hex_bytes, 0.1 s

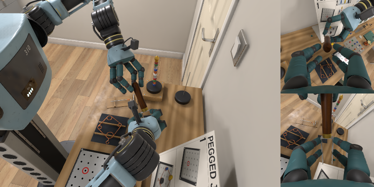R 27 475 303, 14 61 78, 92 -37 12, 24, tips 18 -20 130, 19 20 130, -19 20 130, -19 -20 130. L -25 412 385, 36 71 -61, -68 -25 -69, 28, tips 19 22 131, 19 -23 131, -19 -22 131, -19 22 131. Base. Camera 699, 0 76 65, 100 -1 0

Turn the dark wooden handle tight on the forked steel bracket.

800800800800800800E9F800800800800800800800800800800800800807833801804804563BED800800800800800800800800800800800800800800800
